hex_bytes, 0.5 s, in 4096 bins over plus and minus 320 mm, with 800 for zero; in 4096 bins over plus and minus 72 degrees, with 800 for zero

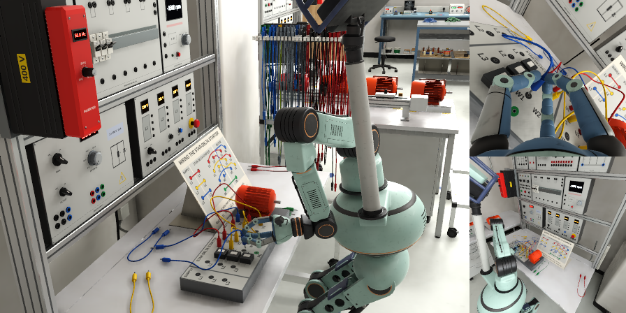R 9 775 1325, -99 14 2, -1 -22 98, 5, tips 0 -21 145, 5 0 146, -5 2 146. Base. Camera 881, -1 36 93, 100 3 0

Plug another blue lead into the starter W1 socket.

7C180F82A800800800E36800800800800800800800800800800800800
